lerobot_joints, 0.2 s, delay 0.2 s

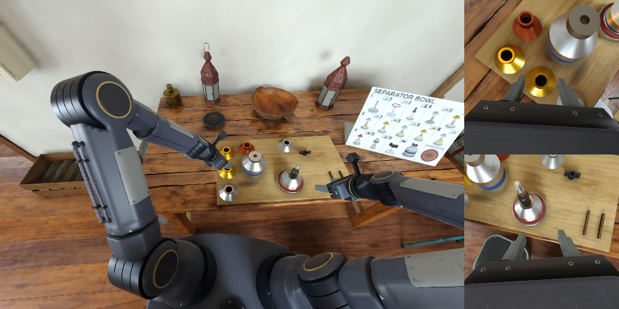R joints 53 8 25 130 19 18 101, 383 -299 163, 45 25 -86, 48 -88 0, 60. L joints -6 38 -3 117 41 6 93, 480 94 102, 35 -38 -86, -73 -68 0, 61. Torso joints 514. Base. Camera 45 8 754, 59 7 -81, 12 -99 0
{"right_j1.pos": 52.9, "right_j2.pos": 8.3, "right_j3.pos": 25.3, "right_j4.pos": 130.2, "right_j5.pos": 18.9, "right_j6.pos": 17.7, "right_j7.pos": 101.0, "right_grip.pos": 55, "left_j1.pos": -5.7, "left_j2.pos": 37.7, "left_j3.pos": -3.1, "left_j4.pos": 116.8, "left_j5.pos": 40.8, "left_j6.pos": 6.5, "left_j7.pos": 92.9, "left_grip.pos": 55, "t1.pos": 514.0, "forward.pos": 0.0, "left.pos": 0.0, "turn_left.pos": 0.0}

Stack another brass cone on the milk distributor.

{"right_j1.pos": 52.9, "right_j2.pos": 8.4, "right_j3.pos": 25.3, "right_j4.pos": 130.2, "right_j5.pos": 18.9, "right_j6.pos": 17.7, "right_j7.pos": 101.0, "right_grip.pos": 55, "left_j1.pos": -1.0, "left_j2.pos": 41.8, "left_j3.pos": 1.9, "left_j4.pos": 115.8, "left_j5.pos": 41.0, "left_j6.pos": 2.4, "left_j7.pos": 90.7, "left_grip.pos": 55, "t1.pos": 514.0, "forward.pos": 0.1, "left.pos": -0.1, "turn_left.pos": 0.0}
